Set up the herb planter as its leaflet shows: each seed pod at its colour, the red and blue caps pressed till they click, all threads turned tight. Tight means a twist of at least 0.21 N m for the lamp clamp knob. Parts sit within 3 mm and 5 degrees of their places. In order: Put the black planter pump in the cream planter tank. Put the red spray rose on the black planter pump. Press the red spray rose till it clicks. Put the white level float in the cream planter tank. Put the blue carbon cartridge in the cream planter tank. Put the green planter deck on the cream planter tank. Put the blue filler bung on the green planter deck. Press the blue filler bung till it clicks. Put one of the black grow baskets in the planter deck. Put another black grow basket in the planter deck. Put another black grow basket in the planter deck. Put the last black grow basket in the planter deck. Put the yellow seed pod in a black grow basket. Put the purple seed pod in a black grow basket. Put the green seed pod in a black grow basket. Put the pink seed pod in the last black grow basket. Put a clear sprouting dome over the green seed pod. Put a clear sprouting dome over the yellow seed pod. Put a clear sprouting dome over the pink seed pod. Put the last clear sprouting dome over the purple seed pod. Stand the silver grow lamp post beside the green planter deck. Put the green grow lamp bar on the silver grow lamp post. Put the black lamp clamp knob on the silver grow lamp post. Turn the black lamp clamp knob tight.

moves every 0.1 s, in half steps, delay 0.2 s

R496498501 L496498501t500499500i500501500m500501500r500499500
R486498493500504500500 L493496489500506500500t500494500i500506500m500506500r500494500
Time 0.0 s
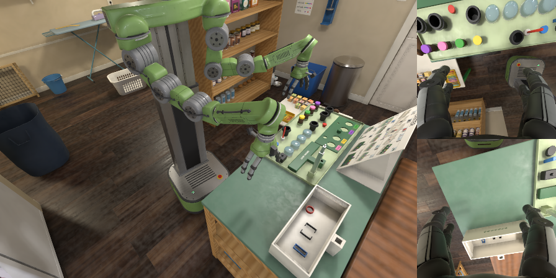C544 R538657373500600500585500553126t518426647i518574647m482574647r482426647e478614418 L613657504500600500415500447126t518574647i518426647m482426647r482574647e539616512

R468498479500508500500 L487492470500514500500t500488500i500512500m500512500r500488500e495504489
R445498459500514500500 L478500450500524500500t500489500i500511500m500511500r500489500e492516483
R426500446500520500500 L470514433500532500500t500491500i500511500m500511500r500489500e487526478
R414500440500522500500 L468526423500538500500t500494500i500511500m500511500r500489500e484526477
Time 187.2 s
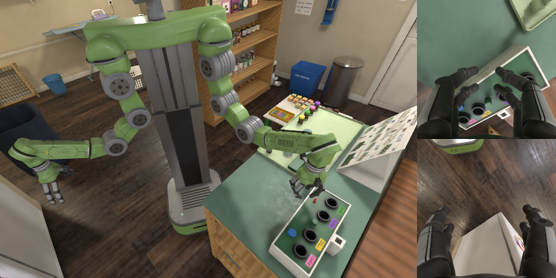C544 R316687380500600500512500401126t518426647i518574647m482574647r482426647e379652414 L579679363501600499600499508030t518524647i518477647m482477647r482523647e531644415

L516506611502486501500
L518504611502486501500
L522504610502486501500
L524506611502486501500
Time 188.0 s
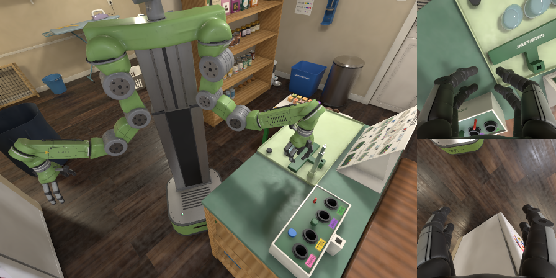C544 R316687380500600500512500401126t518426647i518574647m482574647r482426647e379652414 L589681410500600499595500530031t518524647i518477647m482477647r482523646e523646438

L537504606502486500500
L541504605502486500500
L545504602502486500500
L546504600502486500500
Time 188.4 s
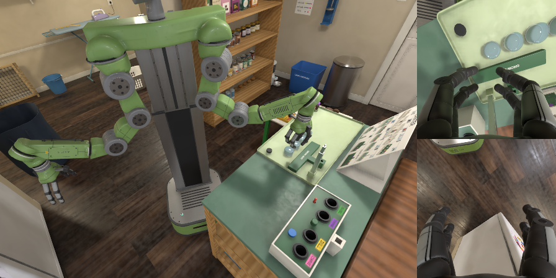C544 R316687380500600500512500401126t518426647i518574647m482574647r482426647e379652414 L596681430500600499592500538031t518524647i518477647m482477647r482523646e526646444

L548504600502486500500
L550502597502484500500
L552502599502484500500
L552502597502486500500
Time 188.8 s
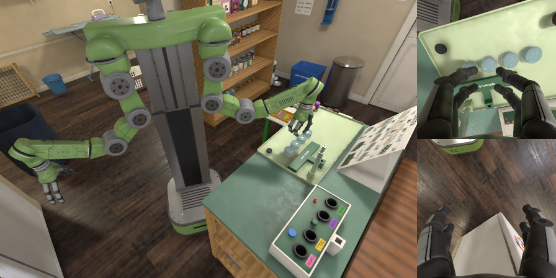C544 R316687380500600500512500401126t518426647i518574647m482574647r482426647e379652414 L608682454500600500587501550031t518524647i518477647m482477647r482523646e534645449

L552502597502486500500
L552504597501486498500
L552502599501486498500
L552502597501486498500
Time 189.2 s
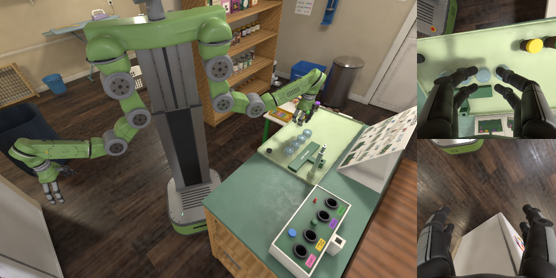C544 R316687380500600500512500401126t518426647i518574647m482574647r482426647e379652414 L618683472499600500582501557031t518524647i518477647m482477647r482523646e546642458

L548506589501486498500
L541512577501488498500
L526520549501492498500
L511526522
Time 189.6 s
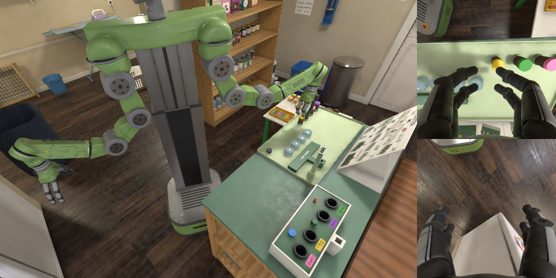C544 R316687380500600500512500401126t518426647i518574647m482574647r482426647e379652414 L628685491499600500576501565031t518524647i518477647m482477647r482523646e557637467

L503518505
L500506500
hold
hold
